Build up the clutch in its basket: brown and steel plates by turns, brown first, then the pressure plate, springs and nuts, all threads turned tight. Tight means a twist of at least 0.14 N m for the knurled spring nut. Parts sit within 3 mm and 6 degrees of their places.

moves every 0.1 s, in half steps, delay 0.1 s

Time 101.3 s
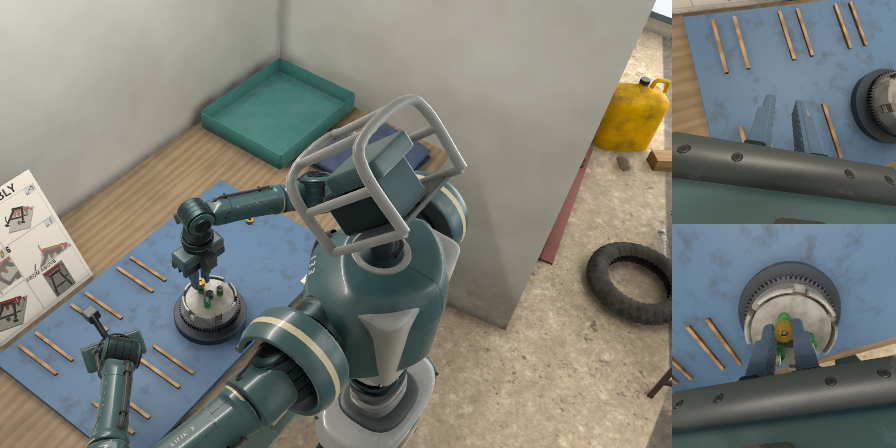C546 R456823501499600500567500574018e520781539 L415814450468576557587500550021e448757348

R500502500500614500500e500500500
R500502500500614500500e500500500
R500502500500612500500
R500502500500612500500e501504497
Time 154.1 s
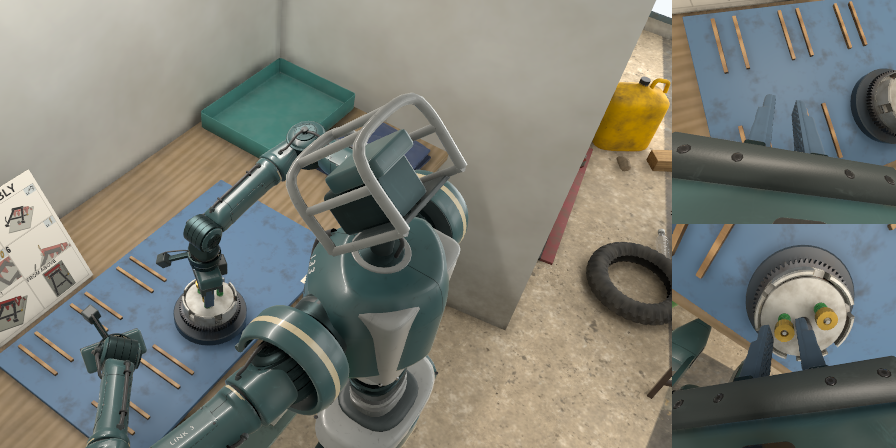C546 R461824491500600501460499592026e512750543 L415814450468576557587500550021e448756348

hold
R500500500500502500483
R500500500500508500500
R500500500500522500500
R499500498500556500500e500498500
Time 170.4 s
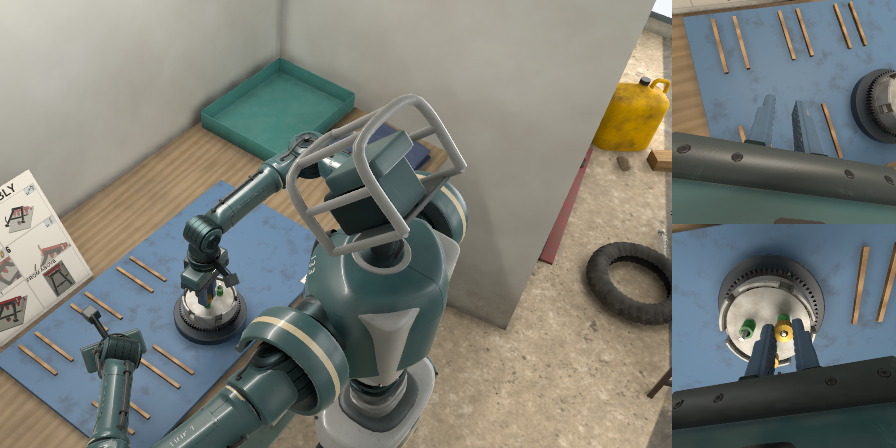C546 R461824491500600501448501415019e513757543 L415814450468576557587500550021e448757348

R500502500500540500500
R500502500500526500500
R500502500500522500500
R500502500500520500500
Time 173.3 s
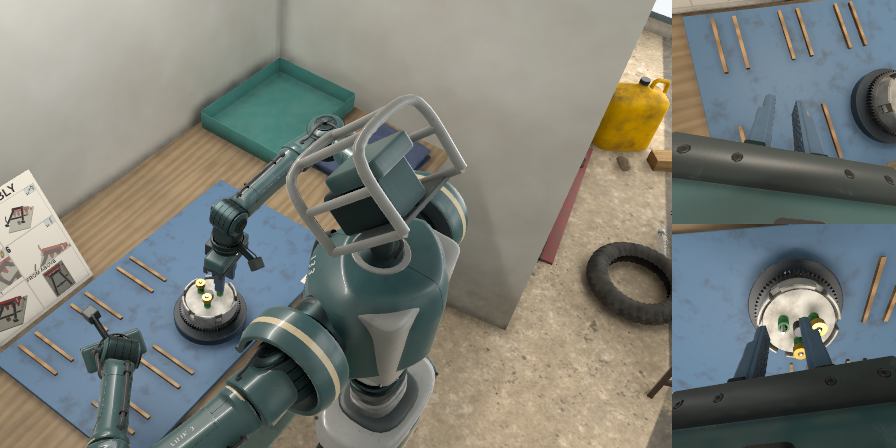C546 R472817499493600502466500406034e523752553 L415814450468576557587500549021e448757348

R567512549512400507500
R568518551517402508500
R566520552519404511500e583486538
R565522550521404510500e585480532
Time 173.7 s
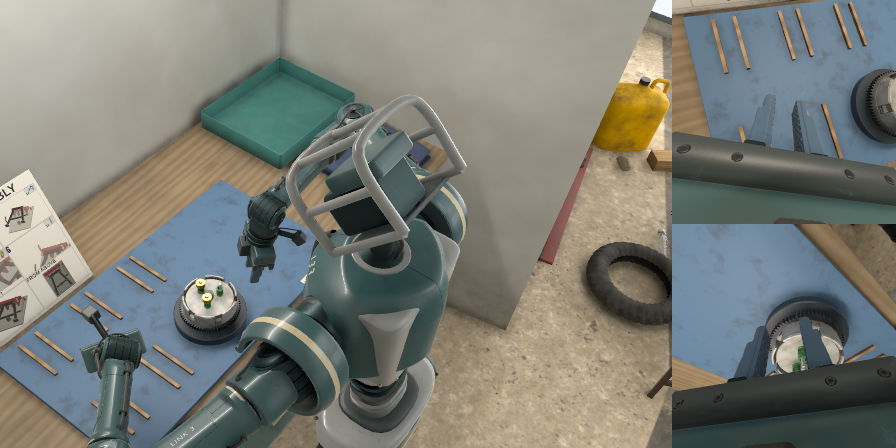C546 R487820509484599505537510408034e539750563 L415814450468576557587500549021e448757348

R565522550523404506500
R567524549527404504500
R567524549529404504500
R567524549531404503500
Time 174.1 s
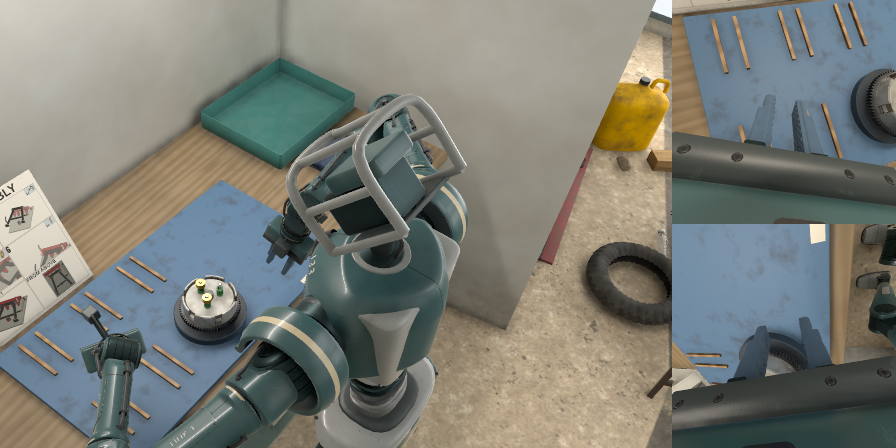C546 R501825520474596507586526456034e558746569 L415814450468576557587500550021e448757348

R565522550534406504500e616508501
R565522550536406503500e630522489
R570524549539406500500e638524476
R568524551540406499500e632514463
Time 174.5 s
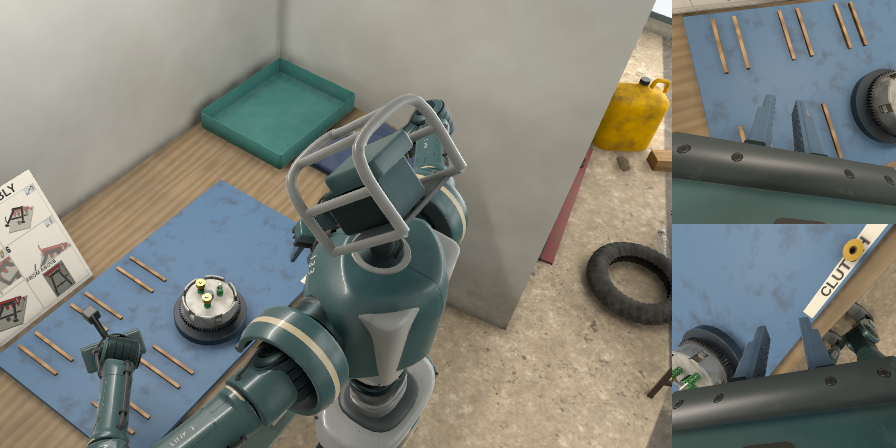C546 R513829528467594510593531518034e583748569 L415814450468576557587500549021e448757348

R567524549543408500500e626502454
R565524550545412499500
R563520547542420498500
R550516538532442498500
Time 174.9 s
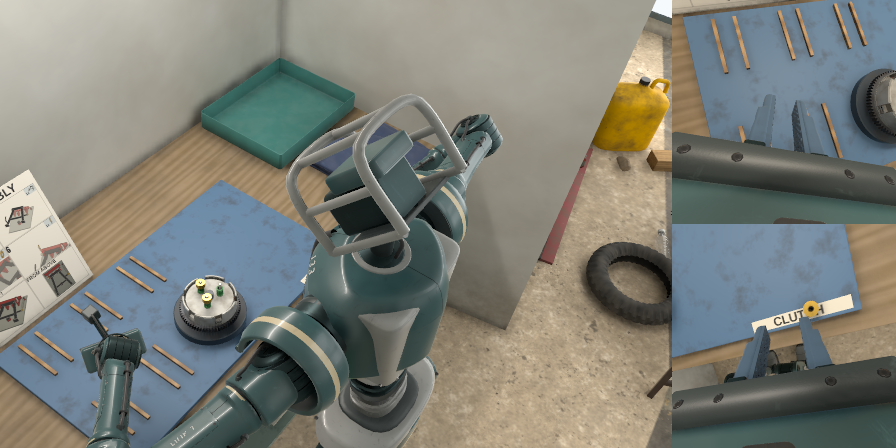C546 R529834540458590514555512583034e609749560 L415814450468576557587500549021e448757348

R538512527522464500500
R519508514512482499500
hold
R500500500
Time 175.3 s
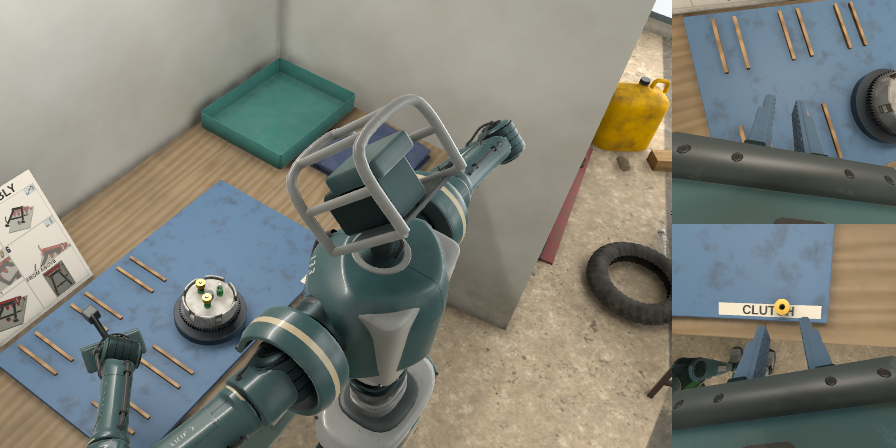C546 R535837544455588516533500594034e620746553 L415814450468576557587500550021e448757348

hold
R498502501
R486512505
R476526507
R466538511
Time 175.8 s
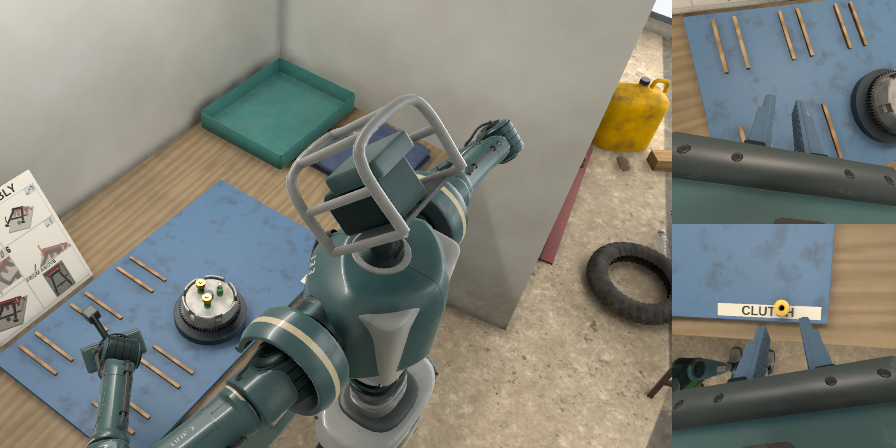C546 R534838545455588516533500594034e618747554 L415814450468576557587500550021e448757348

R465542512
R470536509
R477526506e468518514
R488512503
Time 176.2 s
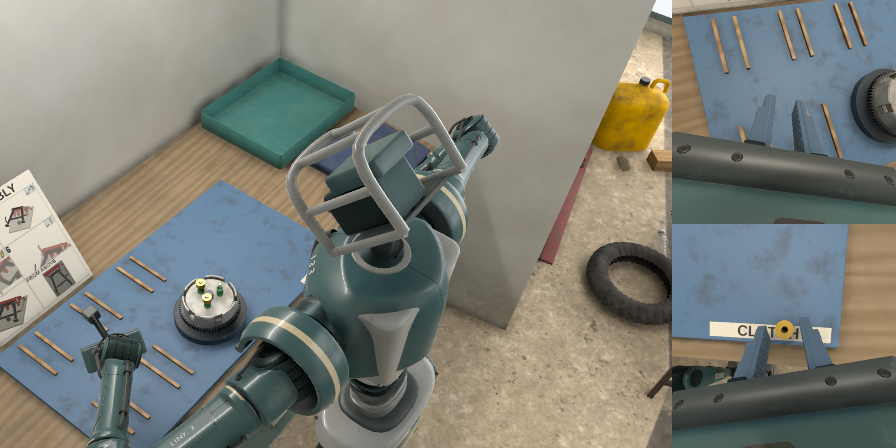C546 R528846547455588516533500594034e607751562 L415814450468576557587500550021e448757348

R498504501
hold
hold
R500500500500500500479
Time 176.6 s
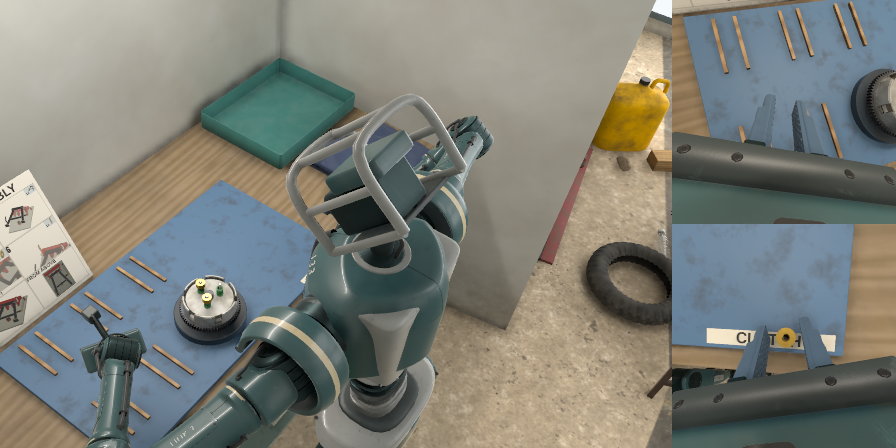C546 R526847547455588516533500594034e605752562 L415814450468576557587500550021e448757348

hold
hold
hold
hold
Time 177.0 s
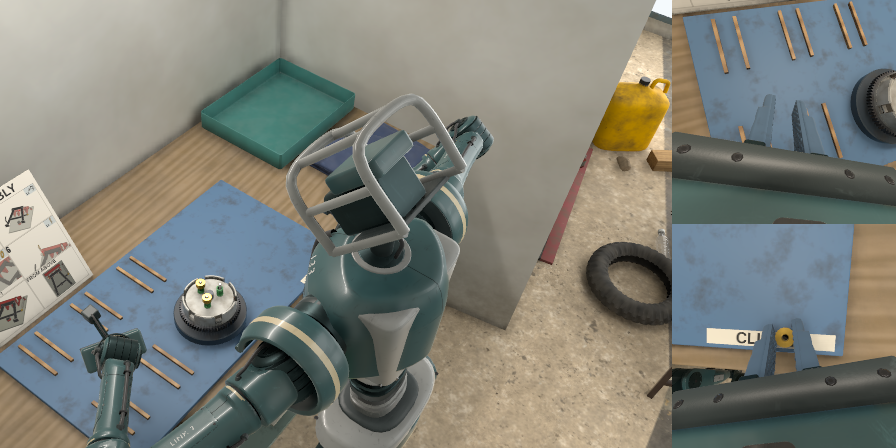C546 R526847547455588516533500594019e605752562 L415814450468576557587500550021e448757348

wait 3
R499478498500498500500
R493456493500494500500
R469446475500490500500
R444450456500486500500
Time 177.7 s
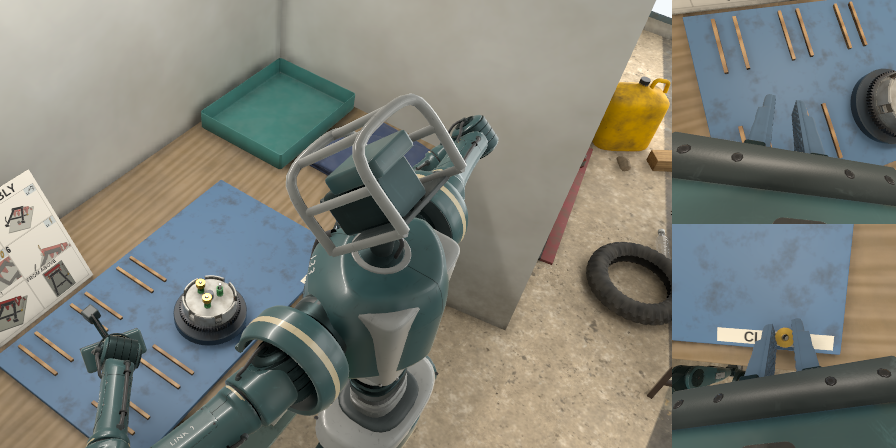C546 R525841546455588515531500595019e607751561 L415814450468576557587500550021e448757348

R427456443500484500500
R421462437500484500500
R419464434498486501500e398514528
R416464434498486501500e389506525
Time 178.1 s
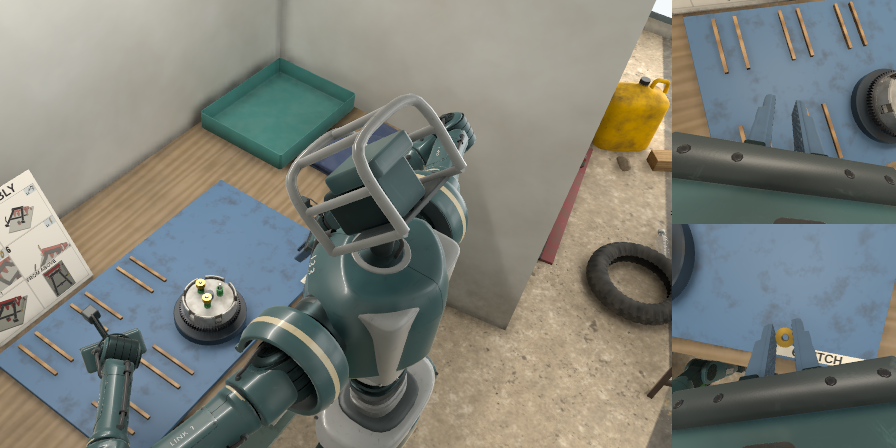C546 R510832534454588510520500598019e596753566 L415814450468576557587500550021e448757348

R419466437500486500500
R419466437500484500500
R419464434500484500500
R420464436500486500500
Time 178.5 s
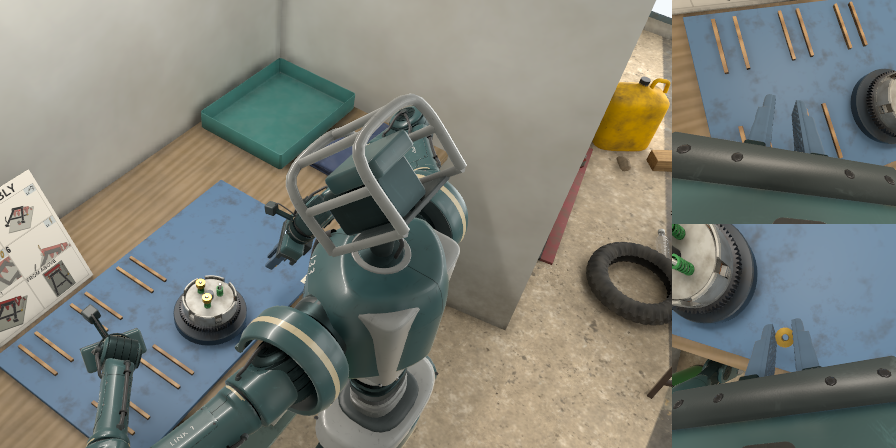C546 R492825521453588505509500600019e572754570 L415814450468576557587500550021e448757348

R420466436500484500500
R423468436498482501500
R429472442498486501500
R436478449500490500500
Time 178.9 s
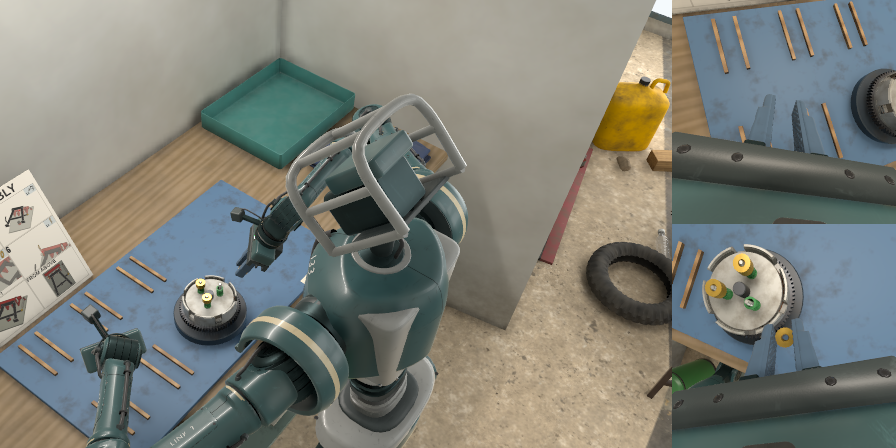C546 R476818508453588499498500600019e549753567 L415814450468576557587500550021e448757348

R450486462501494502500
R465496473501496502500
R484500487
hold
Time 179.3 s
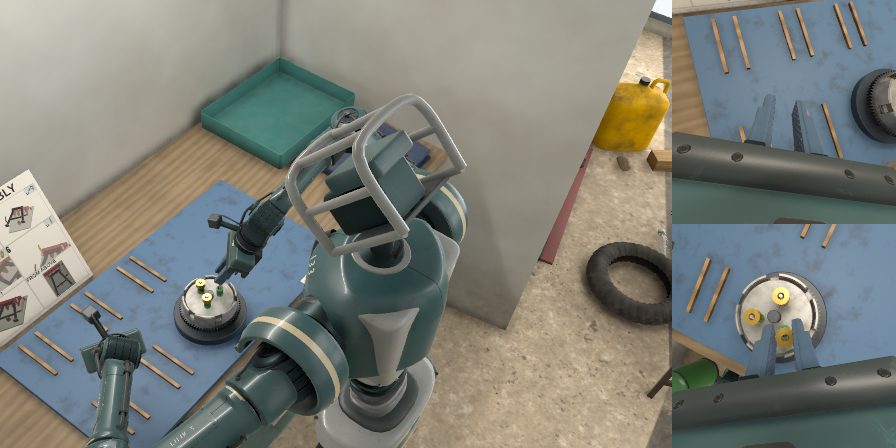C546 R466816500453588497493499600019e536752562 L415814450468576557587500550021e448757348

R500500500
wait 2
R497508499
R497516499497500499500
R497520499
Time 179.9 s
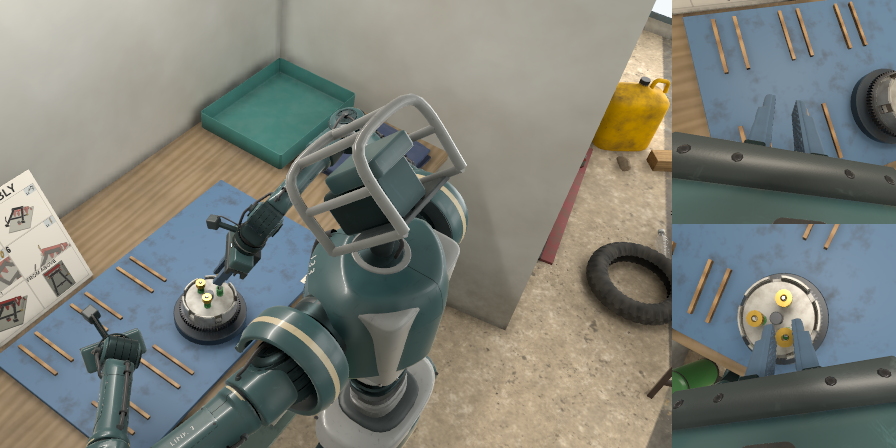C546 R466817500452588497494499600019e535752561 L415814450468576557587500550021e448757348

R499520498
R499518498
R500514500
hold
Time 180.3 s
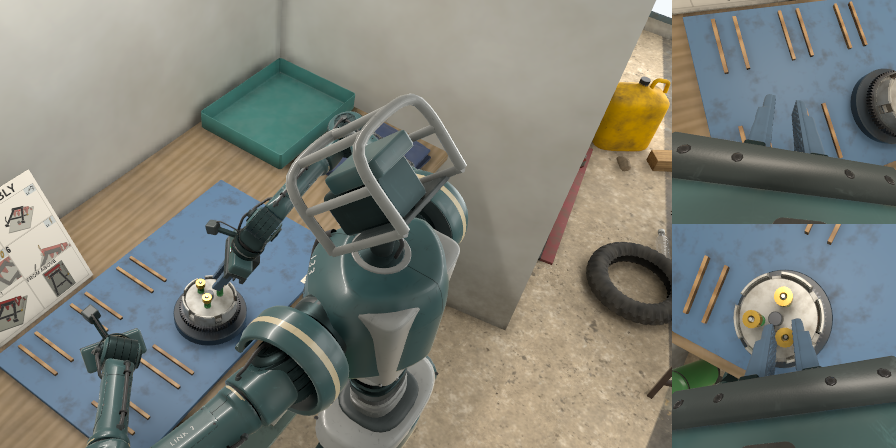C546 R466821500453588496493501600019e535755561 L415814450468576557587500550021e448757348

R500502500
hold
hold
R503502501502500489515
R503502501503500476500
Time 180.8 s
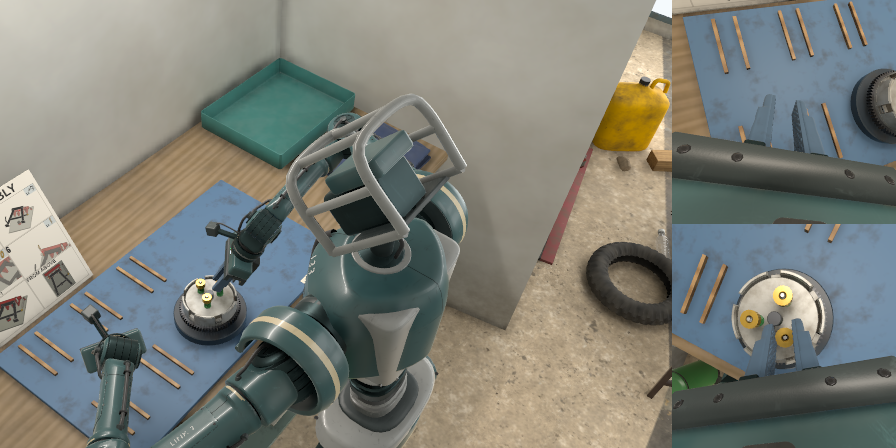C546 R466822500453588496494501600019e535756561 L415814450468576557587500550021e448757348

R504502499502500467500
R506502498501500463500
R506502498503500462500
R506502498503500464500
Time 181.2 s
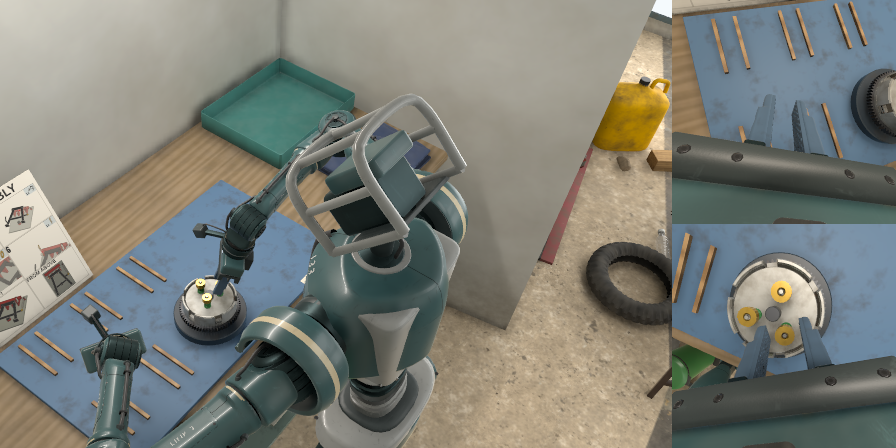C546 R466822500472596498494500600034e529752557 L415814450468576557587500550021e448757348

R504502499502500467500
R504500499501500470500
R504500499501500480500
hold
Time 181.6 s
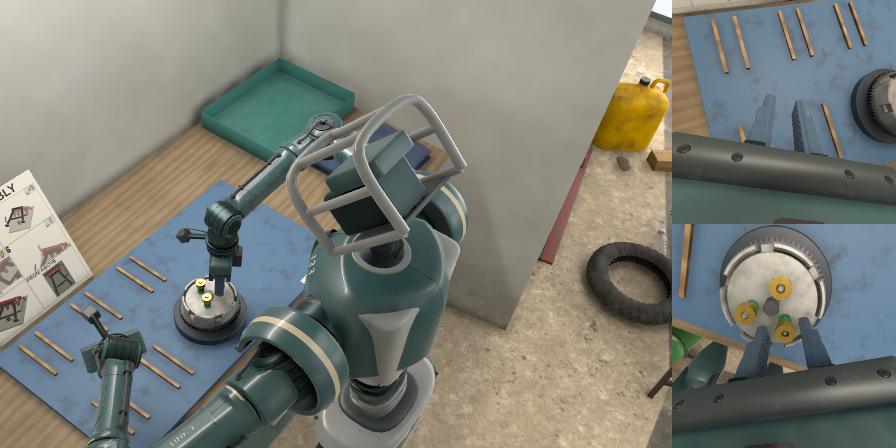C546 R467823500496600499494500600034e521750552 L415814450468576557587500550021e448757348

hold
R500500500
R500500500501500502476
R498500501
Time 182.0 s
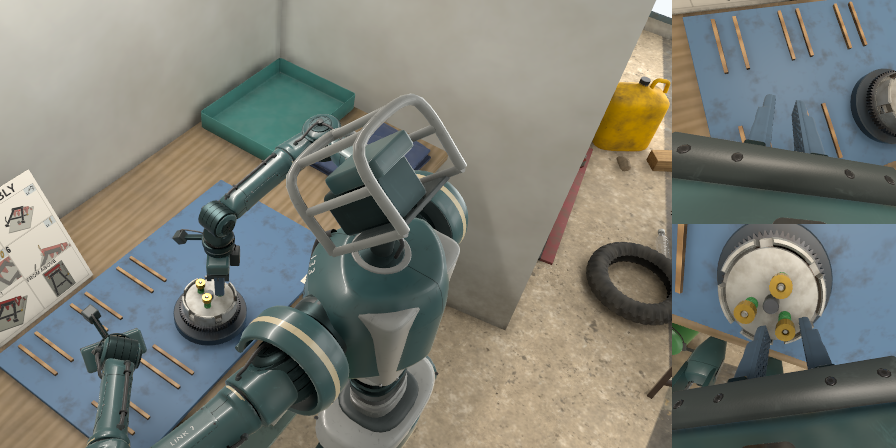C546 R468823500500600500494500600034e520750551 L415814450468576557587500550021e448757348

R499502503
R499502503500508500500
R500502500500522500500e501496502
R500502500500554500500
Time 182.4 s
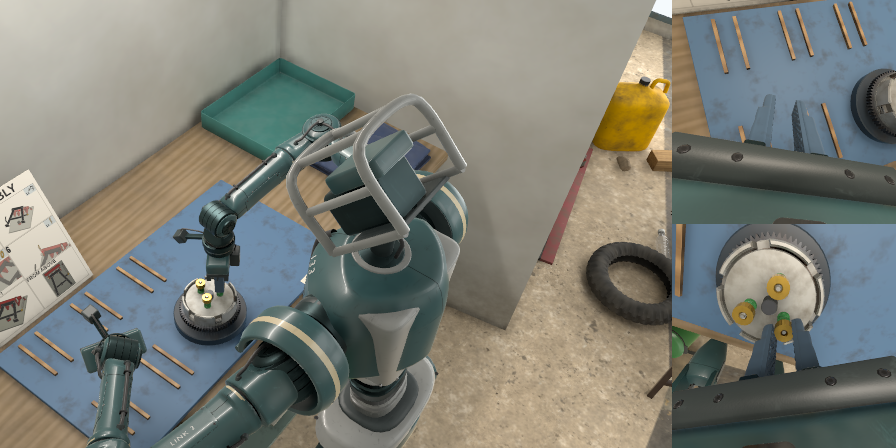C546 R468823500499600500496500600019e520750551 L415814450468576557587500550021e448757348

R500502500500588500500
R500502500500606500500
R500502500498608501500e504506502
R500502500498608501500
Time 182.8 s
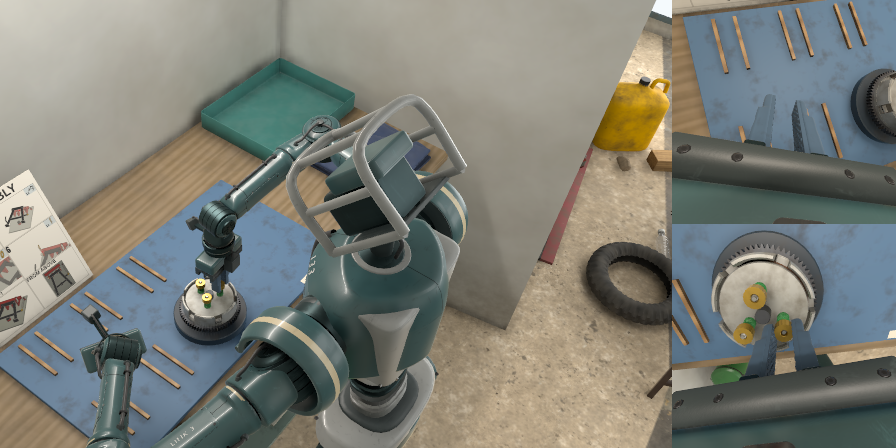C546 R468823500500600500549500587018e521751551 L415814450468576557587500550021e448757348

R500502500500610500500
R500502500500610500500
R500502500500608500500e500506500
R500502500500608500500
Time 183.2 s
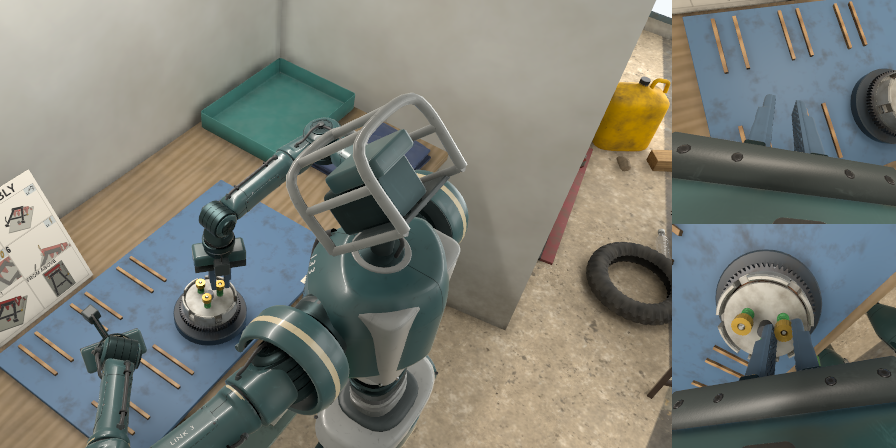C546 R468823500499600500598500518018e521753551 L415814450468576557587500550021e448756348

R500502500500608500500
R500502500499608503500
R500502500501608502500e503510501
R500502500500610500500
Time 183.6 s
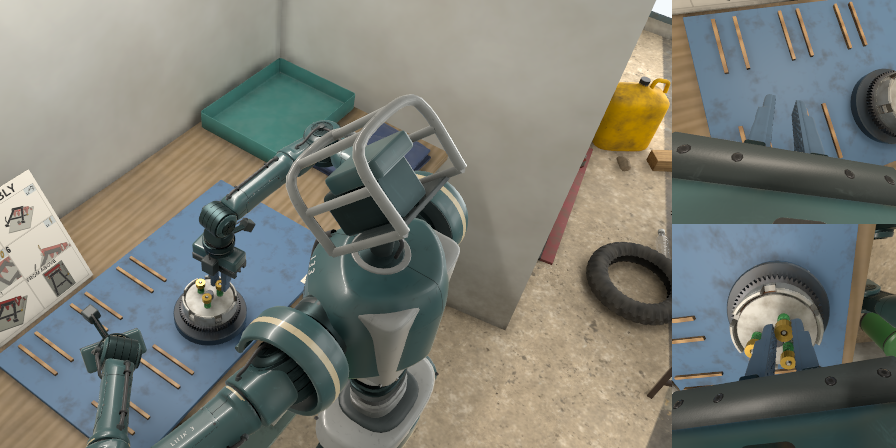C546 R468823500499600501583501444018e521755552 L415814450468576557587500550021e448757348

R500502500500610500500
R500502500498610501500e503510501
R500502500498608501500
R500502500500608500500
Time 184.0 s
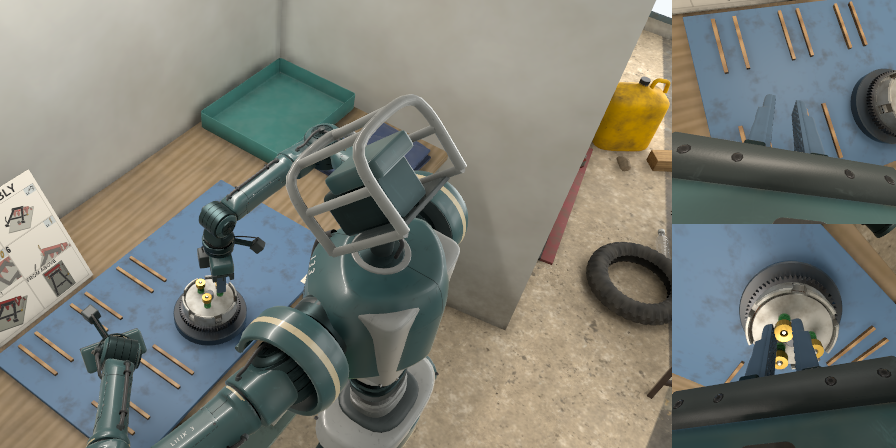C546 R468823500499600500518501402018e522757551 L415814450468576557587500550021e448757348

R500502500500610500500
R500502500500608500500e506514501
R500502500500608500500
R500502500500608500500
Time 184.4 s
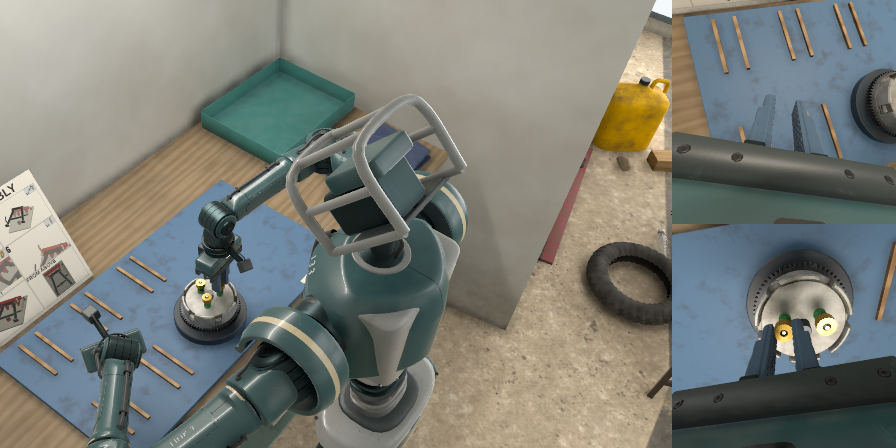C546 R468823500500600501444500417018e522760551 L415814450468576557587500550021e448757348

R500502500500610500500e506514501
R502502499501610502500
R502502499501608502500
R502502499498608501500e503514498
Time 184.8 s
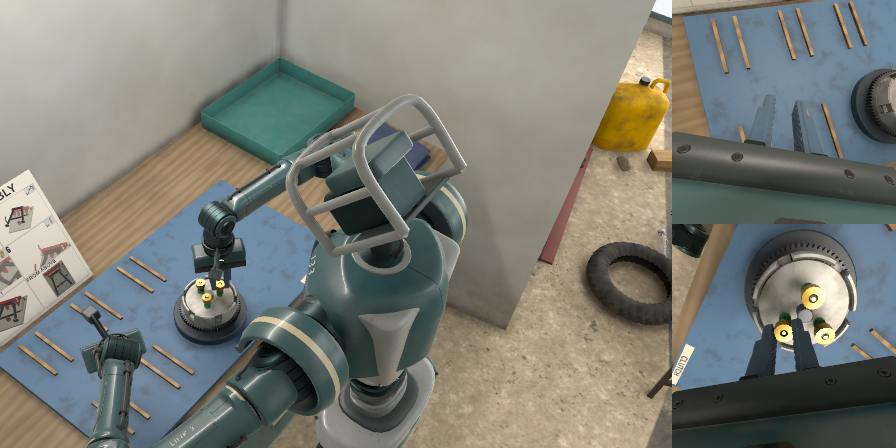C546 R468823500500600501402500482018e523763551 L415814450468576557587500550021e448757348

R502502499498602501500
R502502499500566500500
R502502499500524500500
hold
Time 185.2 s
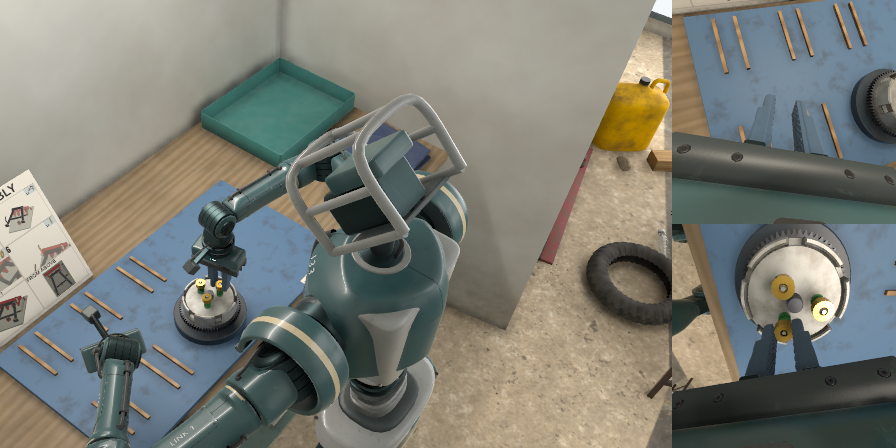C546 R468823500500600500408500539018e523765550 L415814450468576557587500550021e448757348

hold
R502502499500492500510
R502502499500478500508
R500500500500440500500
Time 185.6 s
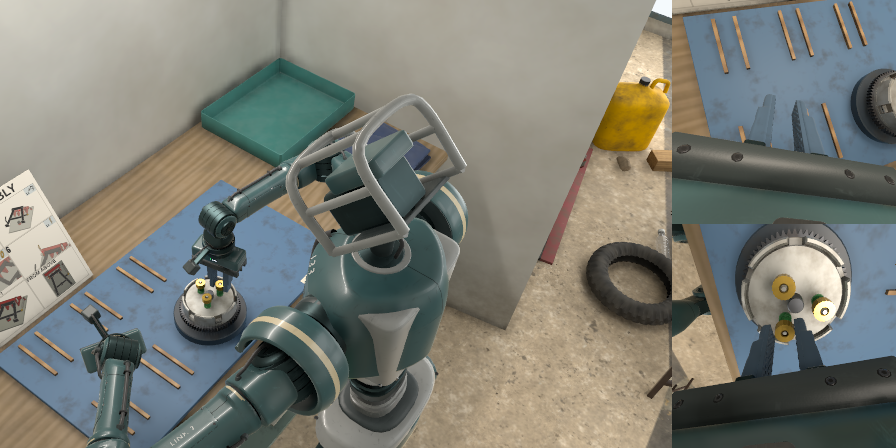C546 R468823500500600500408500538023e524766550 L415814450468576557587500550021e448757348

R499500503500406500500
R499500503500388500500e495478503
R500500500500386500500
R500498500500386500500
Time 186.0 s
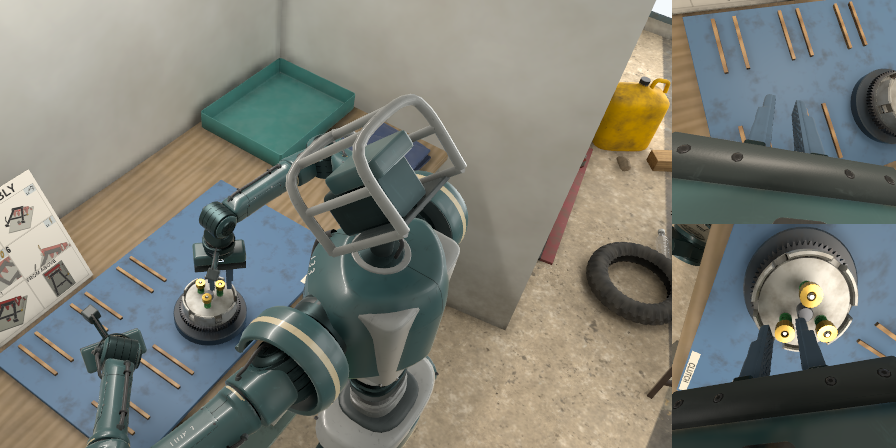C546 R468823500500600501404500471026e523763551 L415814450468576557587500550021e448757348

R499500498500386500500
R500500500500384500500e496482501
R500500500502384499500
R498498501500386500500
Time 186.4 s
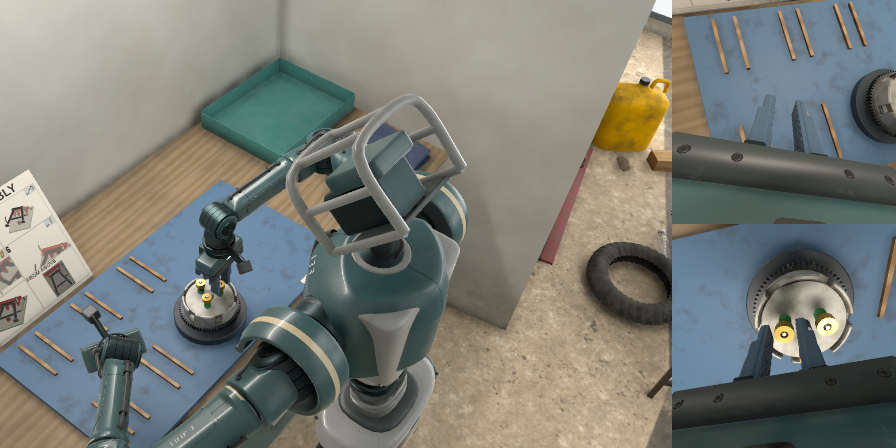C546 R468823500499600500458500409026e522760551 L415814450468576557587500550021e448757348

R500500500500386500500
R500500500500386500500e494484499
R500500500502384499500
R500500500502384499500
